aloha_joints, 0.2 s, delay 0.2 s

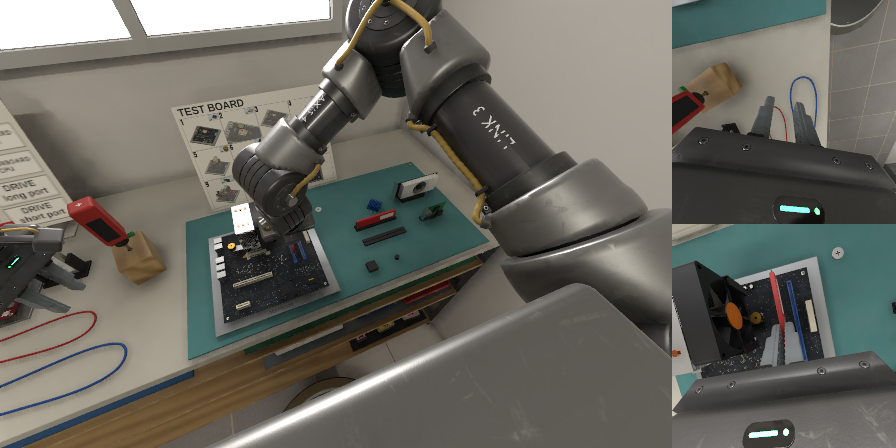R joints 112 -3 -124 114 -61 -18 23, 513 -44 84, 46 -1 -89, 0 -100 1, 5. L joints 131 47 -127 126 -70 19 52, 429 332 188, 0 0 -100, -93 37 0, 27. Torso joints 730. Base. Head -20 51. Camera 121 -26 571, 60 -22 -77, -35 -94 0
[2.289, 0.817, -2.215, 2.199, -1.222, 0.334, 0.904, 0.25, 1.949, -0.047, -2.162, 1.986, -1.065, -0.314, 0.402, 0.05, 0.730, 0.000, 0.000, 0.000, -0.357, 0.883]

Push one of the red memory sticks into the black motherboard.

[2.289, 0.817, -2.215, 2.199, -1.222, 0.334, 0.904, 0.25, 1.927, -0.049, -2.169, 1.973, -1.050, -0.336, 0.375, 0.00, 0.730, 0.000, 0.000, 0.000, -0.355, 0.882]
